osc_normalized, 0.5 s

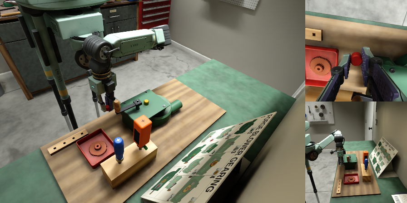R 524 -88 125, 0 0 -100, -14 99 0, 19. Camera 994 -318 623, -51 53 -68, 67 74 8

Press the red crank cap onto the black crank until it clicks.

[0.026, 0.169, 0.203, -0.006, -0.001, 0.560, 0.98]
